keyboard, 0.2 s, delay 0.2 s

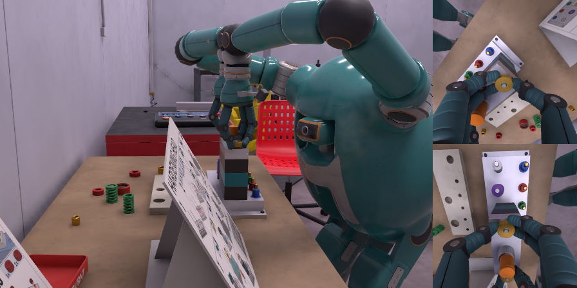R 39 231 1150, 0 100 2, 99 -1 10, 16, tips 0 -18 144, 12 12 145, -12 19 146. L 50 232 1035, 1 100 0, -69 0 -72, 17, tips 0 18 144, 12 -15 146, -12 -16 145. Base. Camera 414, 0 22 97, 100 -1 0

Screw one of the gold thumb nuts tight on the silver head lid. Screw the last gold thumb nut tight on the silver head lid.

R> q18 z6 thumb 0 -4 0 index 0 3 0 middle 0 3 0 L> x15 thumb 0 1 1 index 0 -1 0
